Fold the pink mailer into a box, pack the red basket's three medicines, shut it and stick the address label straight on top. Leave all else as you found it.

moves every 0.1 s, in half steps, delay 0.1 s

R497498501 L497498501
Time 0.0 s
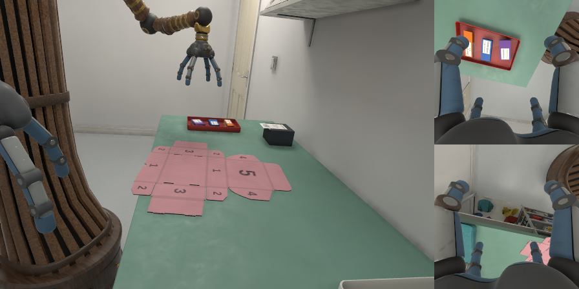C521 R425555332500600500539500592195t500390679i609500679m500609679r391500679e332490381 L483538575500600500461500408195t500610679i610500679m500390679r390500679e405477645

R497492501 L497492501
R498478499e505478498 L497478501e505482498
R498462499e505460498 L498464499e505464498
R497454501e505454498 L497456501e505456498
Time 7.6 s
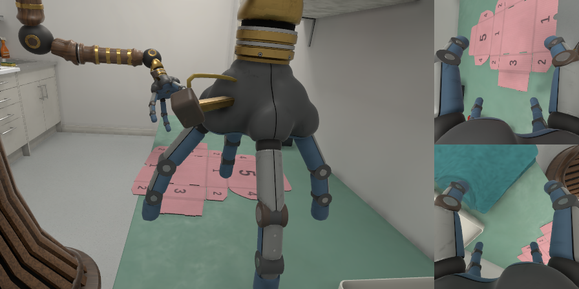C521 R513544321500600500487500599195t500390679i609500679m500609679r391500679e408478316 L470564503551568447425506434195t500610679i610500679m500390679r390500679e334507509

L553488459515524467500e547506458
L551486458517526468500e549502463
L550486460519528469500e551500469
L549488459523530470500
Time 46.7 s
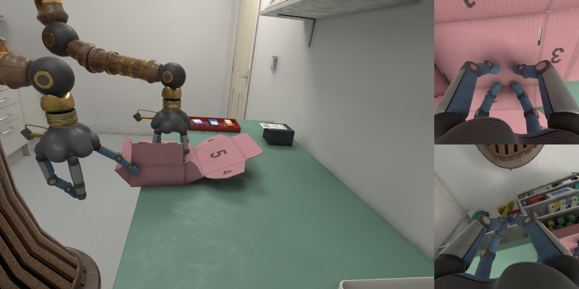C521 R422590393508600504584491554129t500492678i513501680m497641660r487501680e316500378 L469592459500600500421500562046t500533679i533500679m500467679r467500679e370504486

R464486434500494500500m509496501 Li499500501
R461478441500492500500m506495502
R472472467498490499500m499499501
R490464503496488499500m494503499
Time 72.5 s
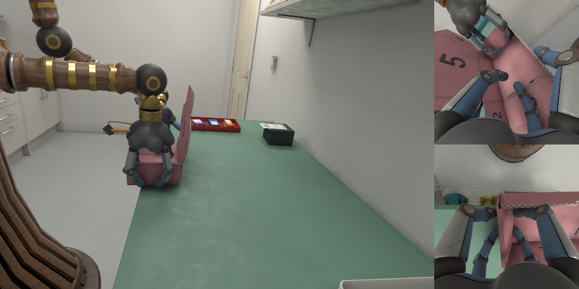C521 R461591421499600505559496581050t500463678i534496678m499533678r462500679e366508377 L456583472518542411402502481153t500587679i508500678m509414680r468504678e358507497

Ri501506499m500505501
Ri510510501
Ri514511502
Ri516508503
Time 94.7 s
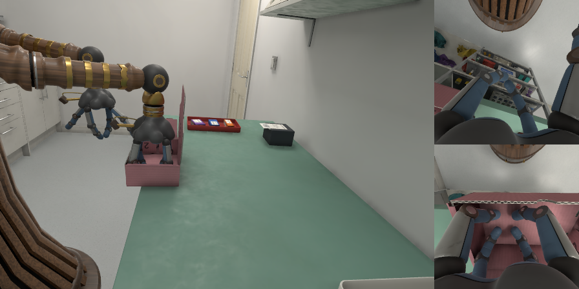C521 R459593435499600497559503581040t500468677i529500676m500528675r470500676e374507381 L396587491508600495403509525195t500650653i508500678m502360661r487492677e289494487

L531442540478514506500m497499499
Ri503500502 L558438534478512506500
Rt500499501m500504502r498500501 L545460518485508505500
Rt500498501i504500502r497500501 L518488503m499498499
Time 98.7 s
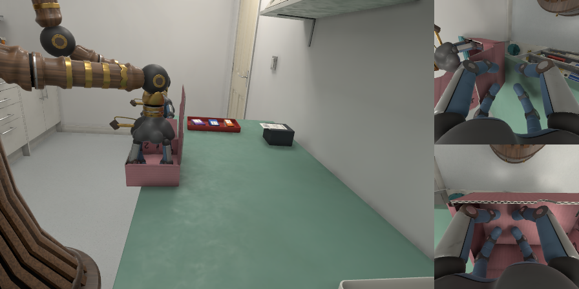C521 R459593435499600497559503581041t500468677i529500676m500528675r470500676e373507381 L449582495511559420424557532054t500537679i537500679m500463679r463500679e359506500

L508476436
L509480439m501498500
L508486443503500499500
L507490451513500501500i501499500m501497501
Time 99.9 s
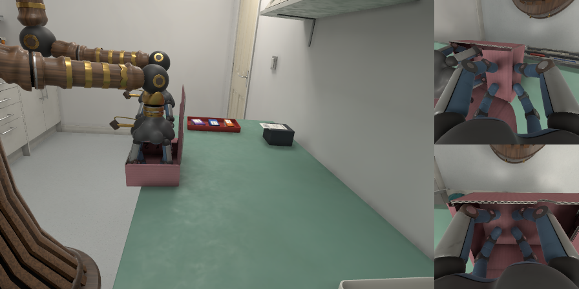C521 R459593435499600497559503581041t500468677i529500676m500528675r470500676e373507381 L453577473506588453421533551057t500537679i539499679m502460681r463500679e345508495

Rr497500501 L502510490536500506500m494504497
L501512492536500506500m494506496
L501514492536500506500t500501499m494506497
L501524492532500506500m496506498
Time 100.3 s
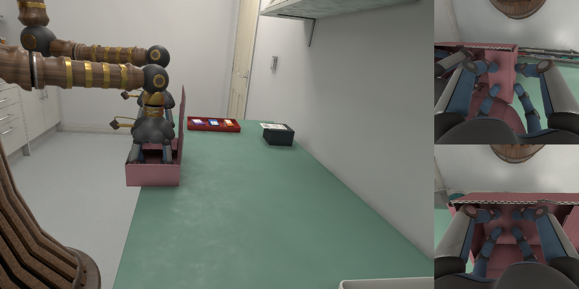C521 R459593435499600497559503581041t500468677i529500676m500528675r470500676e374507381 L453580472503598478420515558054t500537679i538500679m498463677r463500679e347508493

Rr498500501 L500540496524500505500m499505501r500499500
Ri503500502 L499550497514500503500m503504502
L498548499m506502502
Rr499500501 L500534500m507498503
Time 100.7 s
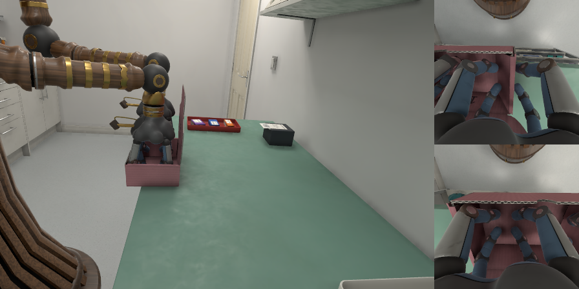C521 R459593435499600497559503581041t500468677i529500676m500528675r470500676e374507381 L453588471500600493420504560051t500538678i538500679m499467678r463500679e351508492

L500516500t500500501m505494503
Lm501490503
Li498501500m496492501
Lt500499500i497502500m495499499
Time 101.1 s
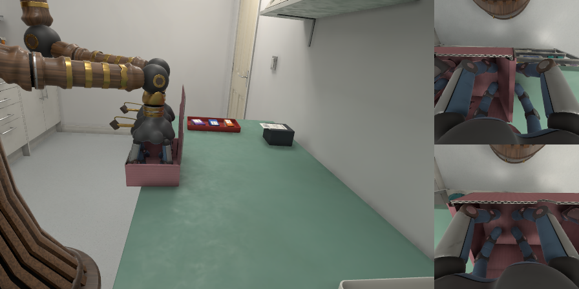C521 R459593435499600497559503581041t500468677i529500676m500528675r470500676e373507381 L453591471500600493420504559058t500538679i538499679m505460681r463500679e351508491

L500500500503500499500t500494500i500501500m496512498r505500500
L499500502m498511498
L499500504t500494500m499505499r505500500
L499500504502500501500t500494500m499502498r506500500
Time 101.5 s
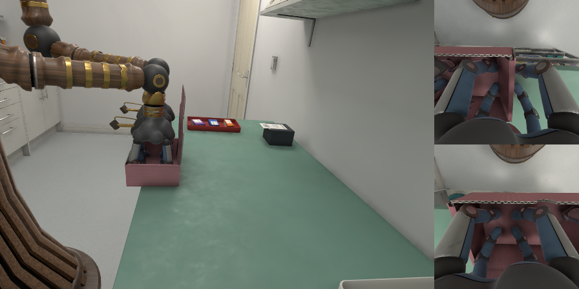C521 R459593435499600497559503581041t500468677i529500676m500528675r470500676e373507381 L453591472500600494420504560049t500533679i538500679m501464681r466500679e351508491

Ri504500502r498500501 L499500502t500494500r505500500
L499500502t500494500r506500500
L499500502502500501500t500500499r506500500
L499500502t500501499r506500500
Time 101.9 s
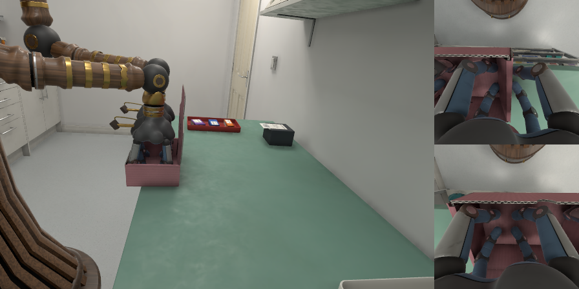C521 R459593435499600497559503581041t500468677i529500676m500528675r470500676e373507381 L453591473500600494420503560045t500527680i539500679m501463680r472500679e351508491

R497508492 L499500502503500499500t500499499i499500500r502500499
R497474492 Lt500488496i486500495m499516494r513500493
R497436492508500497500r498500501 L497498501t500480491i473500488m499528487r524500485
R497410492507500498500m500502501 L495498502502498501500t500476487i466501482m498536480r532500479
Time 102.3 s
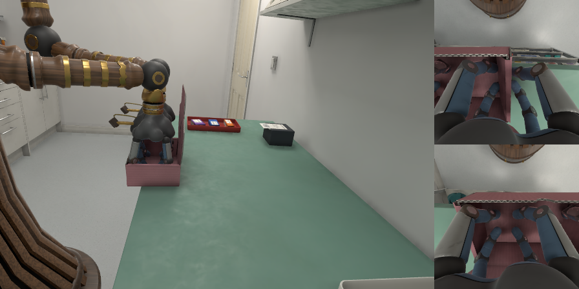C521 R459589434500600498559501581044t500468678i532500678m500531677r469500677e372507380 L453592473500600496420502560038t500524678i536499678m502466679r476501678e351508492

R494408493508500501500t500497501i503500502m500504502r496500502 Lt500483491i477504489m497525487r523498486
R496414494514500501500i503500501 L497500501503500499500t500488493i488506494m497516492r515496491
R501430481520500504500 Li498505500m497505498r507496496
R502452456522500504500m500501500r499500500 L500500500502500501500i499505501m497504499r508498496
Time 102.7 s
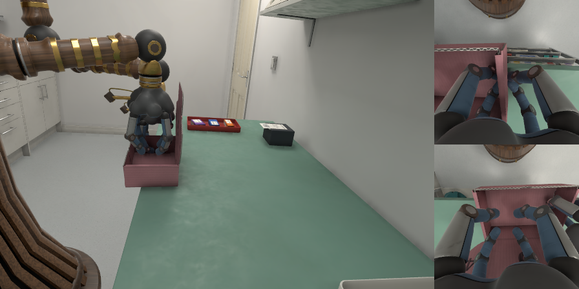C521 R458569433500600508559494580050t500465679i535500679m500535679r465500679e367508378 L453591474500600497419501559012t500513673i520498671m502482672r489502671e351508492

R503470428522500504500 Li499505500m496504498r509498495
R505480407522500504500 L499502497r509498494
R503488396520500504500 L496502499503500499500t500494496m496504498
R504494392516500502500 L496502499504500500500i499505500r510498493
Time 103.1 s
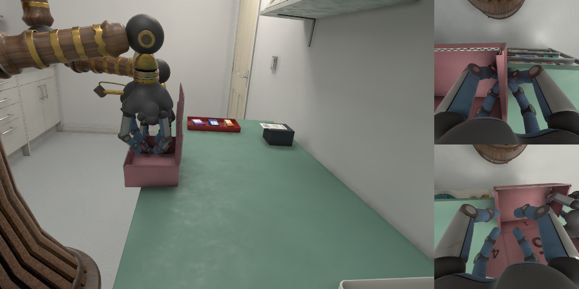C521 R459563417497597524559482578051t500465679i535500679m500535679r465500679e362508376 L453592474499600498419500559013t500513673i520498672m502481673r489502671e351508491

R503496417510500502500 L498502499504500500500t500493496m496503499
R500498463504500501500 L500504500504500500500i500506501
L500504500504500501500t500496498i499505500r513498491
Lt500495497i499506500
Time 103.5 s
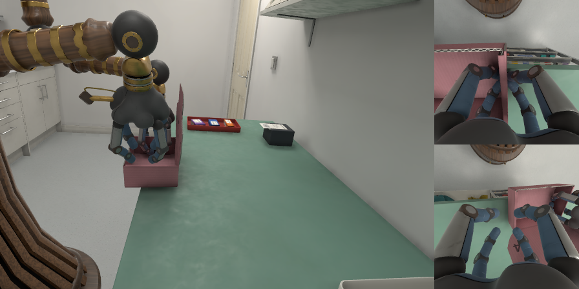C521 R460562403496595531560477577051t500465679i535500679m500535679r465500679e360508374 L453593474499600501419498559013t500513673i521498673m502481673r489502671e352508491

Lt500494496m495503499
R497500501 Lt500496497i499505500r514498490
Lr514498489
Li500505500m495502499r515498489
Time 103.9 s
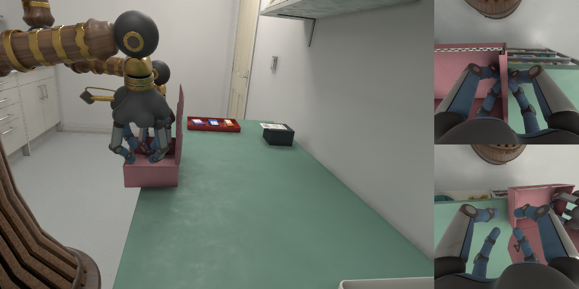C521 R460562403496595531560478577051t500465679i535500679m500535679r465500679e360508374 L453593474498600502419498559013t500514673i521499673m502481673r489502671e352508491

L497500501r515498488
L495500502
L492500503r516497488
hold
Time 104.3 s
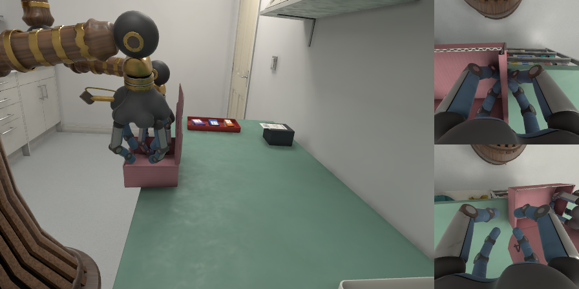C521 R460562403495595531560478577051t500465679i535500679m500535679r465500679e360508374 L452593474498600502419498559013t500514673i521499673m502481673r490503671e352508491

Li500505501m495501500
L500498500
hold
hold
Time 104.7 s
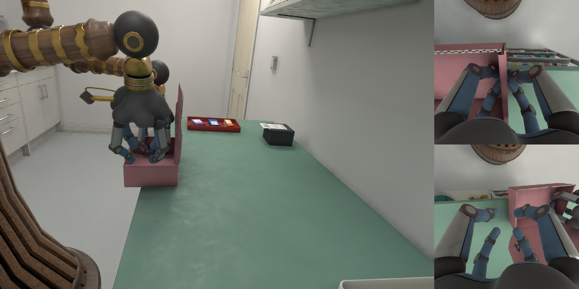C521 R460562403496595531560478577051t500465679i535500679m500535679r465500679e360508374 L452593474498600501419498559013t500514673i522499673m502481673r490502671e352508491

L497494501498500499500m495501500
L502494501496500499500m495500500
L510496502
L520498504
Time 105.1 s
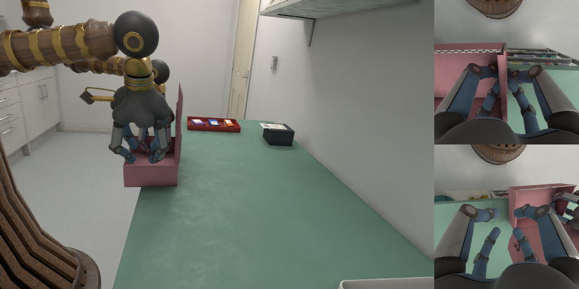C521 R460562403496595531560478577051t500465679i535500679m500535679r465500679e360508374 L453592474499600500419499559013t500513673i522499674m502481673r490502671e351508491

L531498504500498500500r515498488
L541500505m494501500
L550498505t500495497i498503499m493503499r517498487
L560498507498498499500t500490494i495503498m492506498r520499484
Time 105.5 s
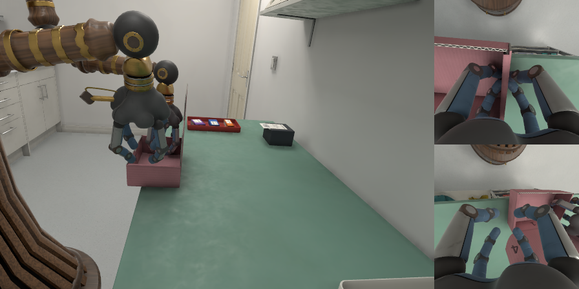C521 R460562403496595531560478577051t500465679i535500679m500535679r465500679e360508374 L461592475498600500419499558014t500513673i522500674m504480673r490501670e358507490

L569498510t500488492i492502496m492509496r522499481
L575498511t500490494i490502495m492510495r525499478
L584496510501498498500i487502492m493514491r514499491
L590496512
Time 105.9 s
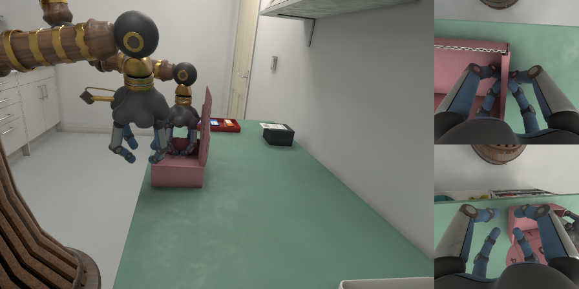C521 R460562403496595531560478577051t500465679i535500679m500535679r465500679e360508374 L477592477498600499418500558012t500512672i521500673m504481673r490501670e374503488

L590496512501498498500t500486489i490503494m492512493
L568496508t500488492i495504497m492507497r518498487
L528496505t500487490i493504496m492508496r519498485
Lt500485489i491504495m493511494r515498490
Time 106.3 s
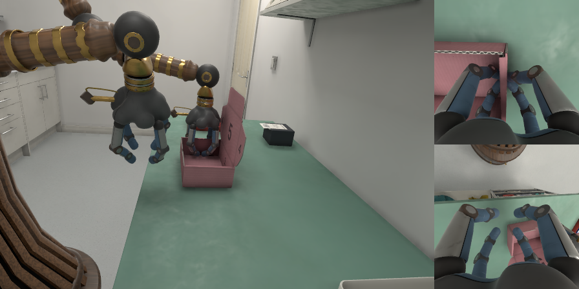C521 R461563403495595531560478577051t500465679i535500679m500535679r465500679e360508374 L495592479499600499418499557012t500512672i521499673m503481673r490501670e394495486

Lt500493495m494511493r512499492
Lt500498499i498503498m494505497r506499497
hold
Li498502499m496504498r505499498
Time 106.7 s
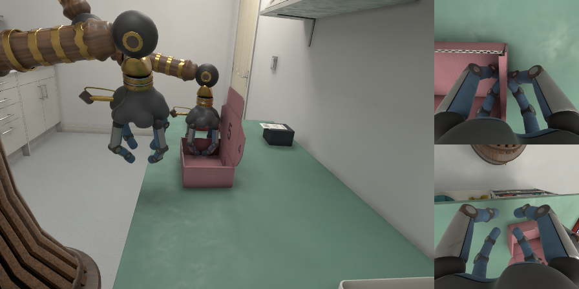C521 R460562403496595531560478577051t500465679i535500679m500535679r465500679e359508374 L494592479499600499418500557013t500513673i521499673m503481673r489502671e394495486

L496498499t500498499i499501500m499502499r502499499
L490498498t500500499i499500500m500499500r500500499
L486498499t500501499i501500500r499500499
L486498499i501500500m499498500r498500500
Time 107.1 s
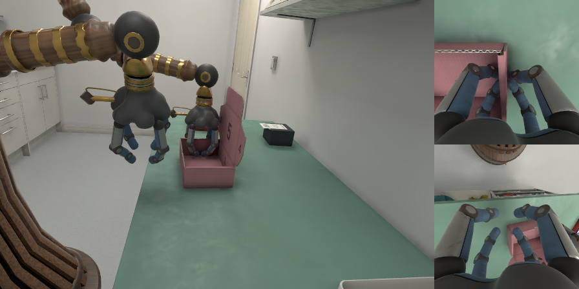C521 R460563403495595531560478577051t500465679i535500679m500535679r465500679e360508374 L493592479499600499418500557015t500514673i522498674m503480674r489502671e393496486

L490498498498502499500t500502500i502501500m500498500r498500500
L493498497t500508501i508501501m499492501r490499502
Lt500514504i514502503m498488503r481498505
L496498499t500515505i515502504m498489504r480498507
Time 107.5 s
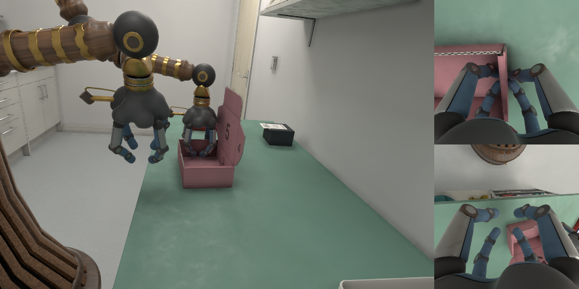C521 R460562403496595531560478577051t500465679i535500679m500535679r465500679e360508374 L492592478500600498418501557025t500519673i527499674m503475674r483502672e390497486

L496492499t500511505i509501504m498493504r486499506
L496484499t500507502i502500502
L499474497t500504501i498500501m499498501
L499470497
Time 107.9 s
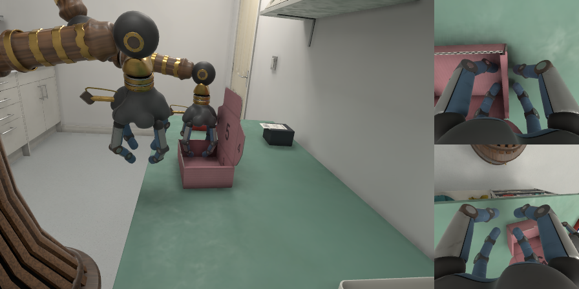C521 R460563403495595531560478577051t500465679i535500679m500535679r465500679e360508374 L492590478500600498418501557048t500533678i538500678m500466678r466500678e390497486

L498480499r499500500
hold
L497498501
hold
hold
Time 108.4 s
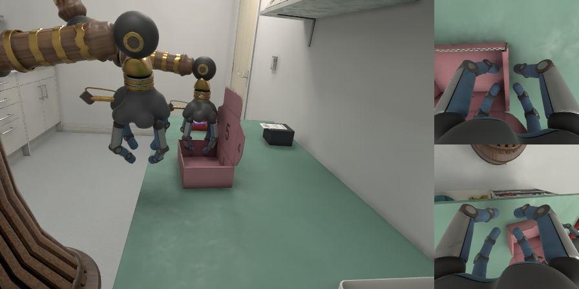C521 R460563403495595531560478577051t500465679i535500679m500535679r465500679e360508374 L492586478500600498418501557050t500535679i536500678m500465678r465500679e389497486

hold
L497460501
L497426501
L498432506
L497456512
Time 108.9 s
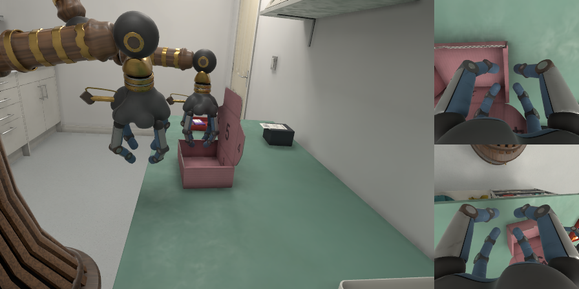C521 R460563403495595531560478577051t500465679i535500679m500535679r465500679e360508374 L492578478500600498418501557050t500535679i536500678m500465678r465500679e387498486

L494478526
L492494536
L494510526
L496520509
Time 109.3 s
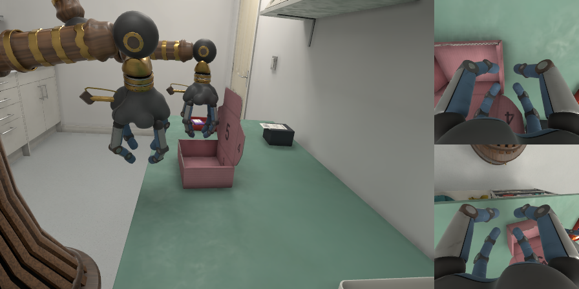C521 R460563403495595531560478577051t500465679i535500679m500535679r465500679e360508374 L491573483500600498418501557050t500535679i536500678m500465678r465500679e386499488

L497522501
L498518499
L496520500502500501500i500499501m500499501
L497524503m501498502
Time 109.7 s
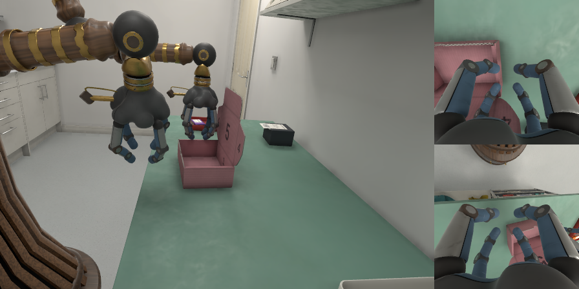C521 R460562403496595531560478577051t500465679i535500679m500535679r465500679e360508374 L491576484500600497418501558049t500535679i535501677m499466677r465500679e387499488

L496526505i501498502m501497503
L494528504i501497503
L494524504504500501500i501496503m502495504
L494516504i501495503m502494504
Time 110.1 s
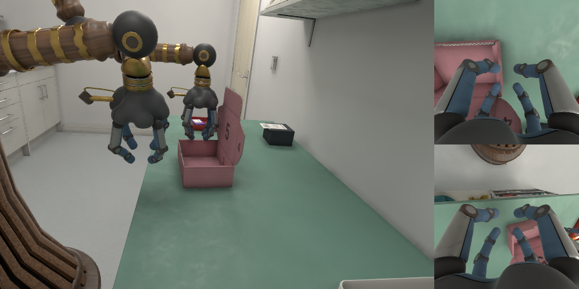C521 R460562403496595531560478577051t500465679i535500679m500535679r465500679e360508374 L491576483500600497418502558047t500535679i535503677m499468677r465500679e387498488

L494494504i502494503m502493504
L494474504i501495503m502493504
L496472500i500499500
Li499502499m500501499
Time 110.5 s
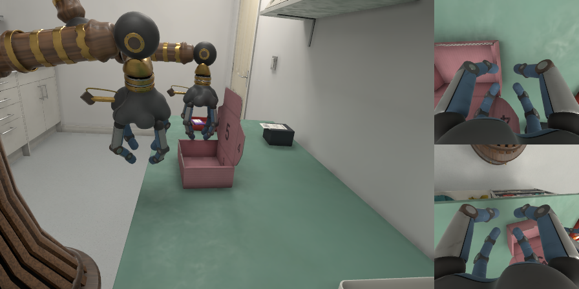C521 R461563403495595531560478577051t500465679i535500679m500535679r465500679e360508374 L491574484499600498418501558053t500535679i536497680m501462681r465500679e387499488

Lm499503498
Li500502499m499503498
R506502502t500497500i503500500m500503500r497500500 L492496503498500499500t500503500i502501499m499499499r497500500
R542512508504498501500t500494500i506500500m500507500r493500500 L465486523486496497500t500508500i508501499m499493499r492500500
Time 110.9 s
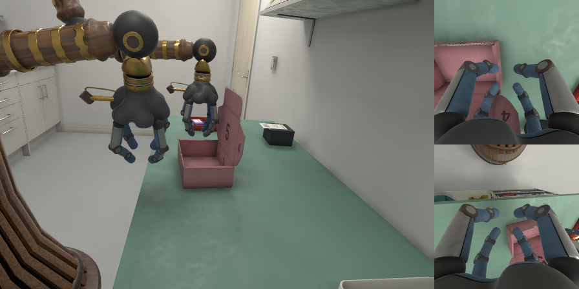C521 R460562403496595531560478577051t500465679i535500679m500535679r465500679e360508374 L490572484499600498418500558052t500535679i535499679m501464679r465500679e386499488

R581520513506496500500t500494500m500506500r494500500 L437478544478496496500t500508500i508500500r492500500
R598520513506496500500 L447484557484514498500
R599516511508498501500 L472494560496532499500
R597512506508498501500 L485500559506544500500
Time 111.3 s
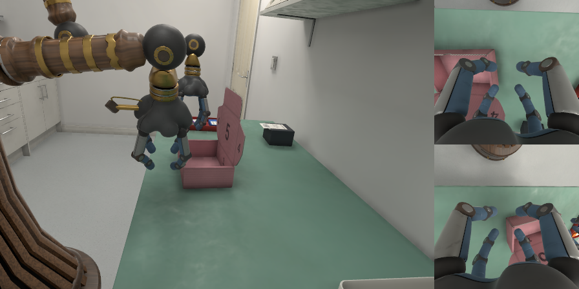C521 R475566406493594534558476578063t500458679i541500679m500541679r459500679e376507374 L481569492502599488420509560066t500543679i542500679m500458679r458500678e376503492

R591506499507496498500e598472487 L489502556511550500500
R580500493505492498500 L490502558512550498500
R570494487501486496500 L487502559512550498500
R567476477494474489500 L490502563509548499500
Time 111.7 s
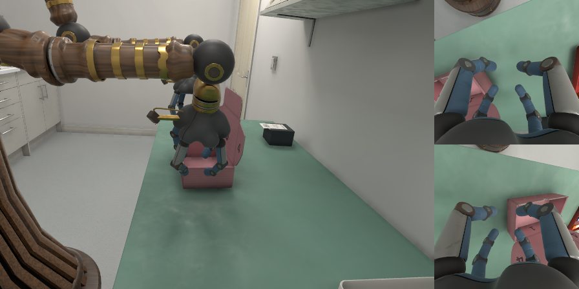C521 R496569406491592539555472579064t500458679i541500679m500541679r459500679e397501372 L479569505499600494447505585067t500543679i543500679m500457679r457500679e375503495

R565460461483462484500 L494502569506548500500
R559450450479458483500 L503504574504548500500
R547448446479456483500 L509504579503546499500e531490514
R527454448483456484500 L519504583500546500500
